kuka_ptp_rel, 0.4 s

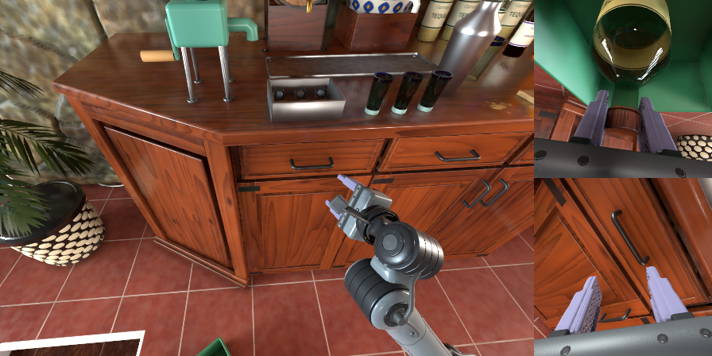R joints 21 23 -24 137 69 -87 80, 535 -266 899, 91 -3 -41, 35 -44 82, 56. L joints -10 9 -42 48 25 -5 34, 278 181 200, 60 0 -80, 0 100 0, 37. Torso joints 170. Base. Head -14 46. Camera 238 -20 1305, 67 -17 -72, -25 -97 0

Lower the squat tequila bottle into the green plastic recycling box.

R: PTP_REL {A1 0.00, A2 0.07, A3 -0.06, A4 0.02, A5 -0.01, A6 0.00, A7 0.11}
L: PTP_REL {A1 1.51, A2 -1.67, A3 0.23, A4 -4.65, A5 -0.20, A6 2.40, A7 0.57}
L: GRIP(1.2)
